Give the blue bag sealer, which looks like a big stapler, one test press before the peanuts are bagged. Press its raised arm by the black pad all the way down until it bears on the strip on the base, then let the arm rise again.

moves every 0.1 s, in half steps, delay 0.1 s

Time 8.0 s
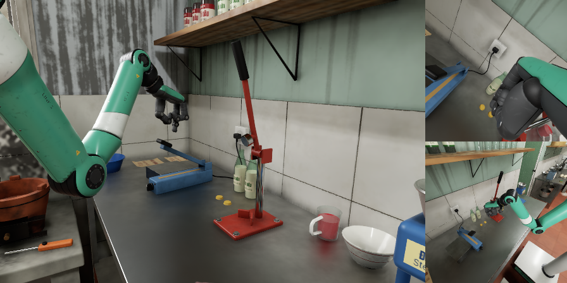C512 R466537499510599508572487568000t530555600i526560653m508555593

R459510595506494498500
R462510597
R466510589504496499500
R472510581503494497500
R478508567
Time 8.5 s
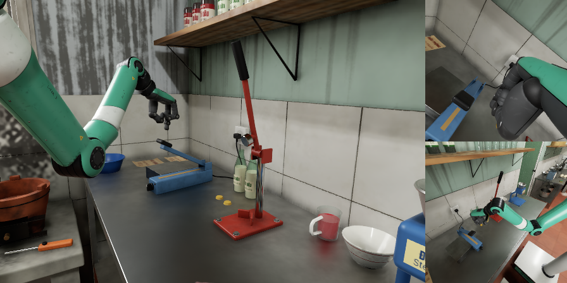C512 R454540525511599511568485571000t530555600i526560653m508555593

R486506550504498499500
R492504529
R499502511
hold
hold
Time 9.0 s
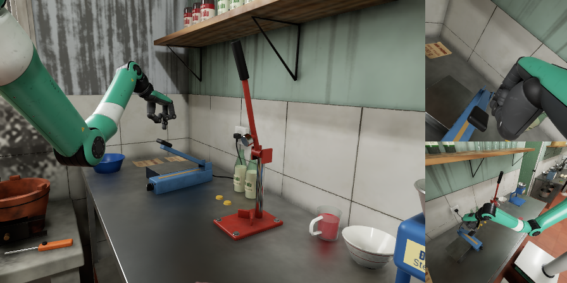C512 R450541537512599512567483572000t530555600i526560653m508555593

hold
hold
R505514503
R508532506
R511544507
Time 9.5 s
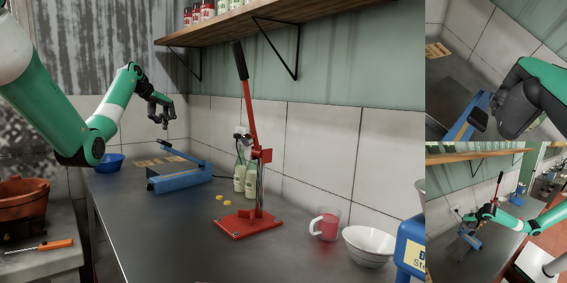C512 R451542537512599513567483572000t530555600i526560653m508555593

R511548507
R506544505
R498538501
R490534495
R486534487
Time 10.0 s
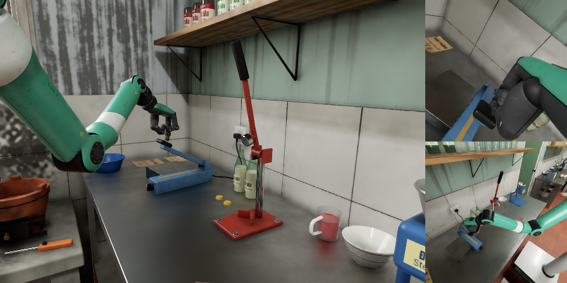C512 R453554538512599512567483572000t530555600i526560653m508555593

R480542483i499503501
R478550483
R478558483
R481562485
R483562486
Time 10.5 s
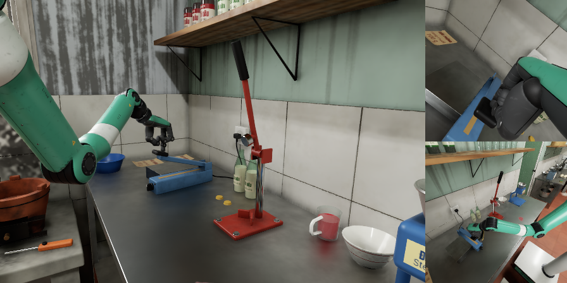C512 R448567535512598513567483572000t530555600i525562654m508555593

R486560489
R489552493
R492546494i500499500
R494536495i500498499
R497528497i501496499
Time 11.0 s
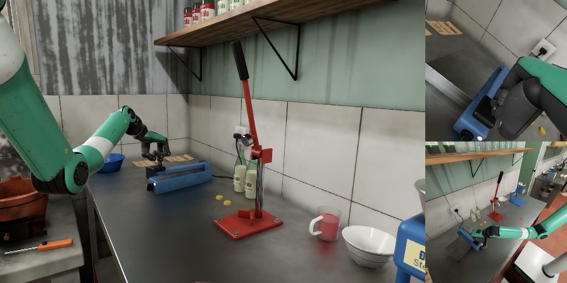C512 R444581532512598513567483572000t530555600i525564655m508555593

R499524498i501494498
R498528499i502489496
R497528497i501493497
Ri501493497
Ri501495498
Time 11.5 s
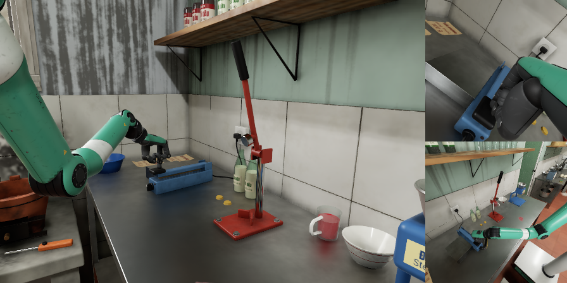C512 R444583532513598515567481572000t530555600i526561654m508555593

Ri501497498
R494526495i501496498
R497512497
R498494499i502488496
R502470501i502486495
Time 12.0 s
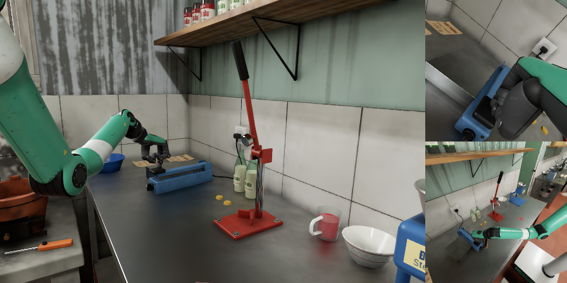C512 R444583532512598514567482572000t530555600i526561653m508555593

R508446506i501493497
R515436510i501492496
R519430515
R522428518
R525432520
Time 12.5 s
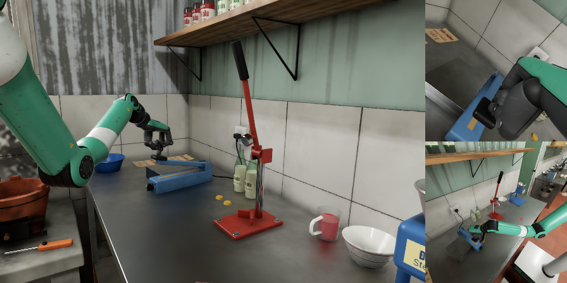C512 R447567535512598513567482572000t530554600i528549648m508555593

R527438521
R527442519
R519442513
R508440506
R498436499i499505503
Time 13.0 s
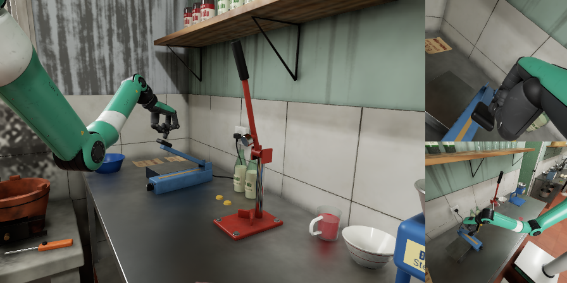C512 R453550539512599513567483572000t530554600i528548648m508555593

R486434489i498509505
R473436481i498509504
R465448475i499504502
R462460471
R464472471
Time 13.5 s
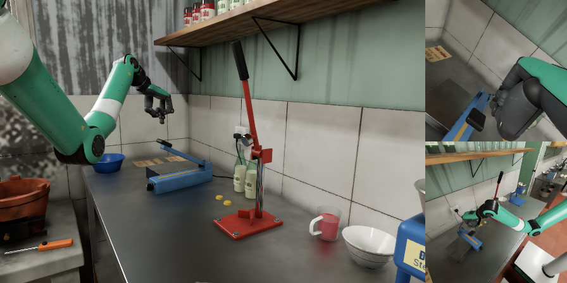C512 R447534535512598513567482572000t530554600i526559653m508555593

R470482476
R478490482
R487496491
hold
hold
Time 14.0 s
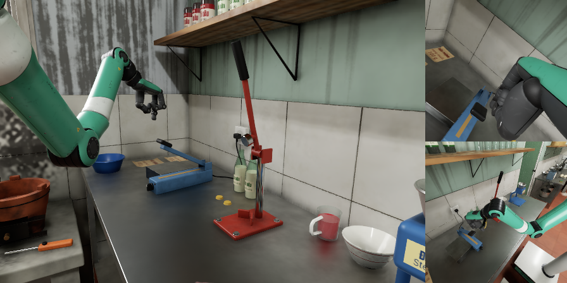C512 R441530530512598513567482572000t530555600i526559653m508555593

hold
hold
hold
hold
hold
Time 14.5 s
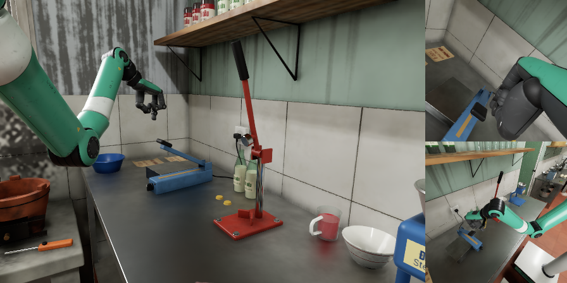C512 R441530530512598513567483572000t530555600i526559653m508555593

hold
hold
hold
hold
hold
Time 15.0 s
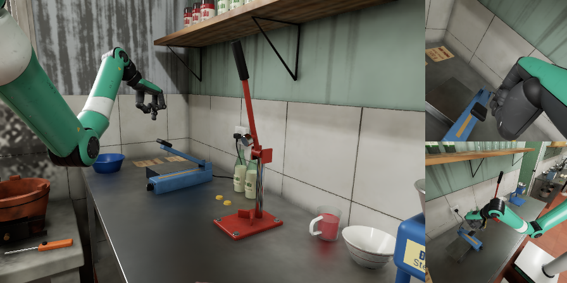C512 R441530530512598513567483572000t530555600i526559653m508555593

done
